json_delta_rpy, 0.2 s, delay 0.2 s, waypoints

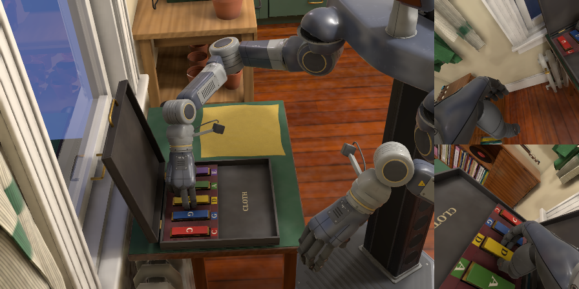R 519 -186 32, 0 0 -100, 51 86 0, 26, tips 15 26 124, 24 67 125, 6 67 125, -10 42 56, -22 42 51. L 421 239 201, 0 0 -100, -98 17 0, 65, tips 15 -7 125, 21 -87 126, 4 -87 125, -13 -87 122, -27 -89 109. Base. Camera 908 746 1092, -35 -67 -66, -86 51 -6

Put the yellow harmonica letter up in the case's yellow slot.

{"right": {"position": {"x": 0.0, "y": -0.1, "z": -0.5}, "rotation": {"roll": 0.1, "pitch": -0.2, "yaw": 0.3}, "grip": 0.33, "thumb": {"thumb_x": 0.0, "thumb_y": -3.4, "thumb_z": 0.1}, "index": {"index_x": 0.1, "index_y": 2.0, "index_z": 0.1}, "middle": {"middle_x": 0.0, "middle_y": 2.5, "middle_z": 0.0}, "ring": {"ring_x": -0.3, "ring_y": 0.6, "ring_z": -0.2}, "little": {"little_x": 0.5, "little_y": -0.5, "little_z": 0.4}}, "left": {"position": {"x": 0.0, "y": -0.5, "z": 0.1}, "rotation": {"roll": 0.1, "pitch": -0.1, "yaw": -0.3}, "grip": 0.68, "thumb": {"thumb_x": 0.1, "thumb_y": 0.6, "thumb_z": 0.0}, "index": {"index_x": -0.1, "index_y": -0.2, "index_z": -0.1}, "middle": {"middle_x": 0.0, "middle_y": -0.4, "middle_z": 0.0}, "ring": {"ring_x": 0.0, "ring_y": -0.7, "ring_z": 0.0}, "little": {"little_x": -0.1, "little_y": -1.1, "little_z": 0.2}}, "base": {"forward": -0.4, "left": -0.4, "turn_left": 0.0}}
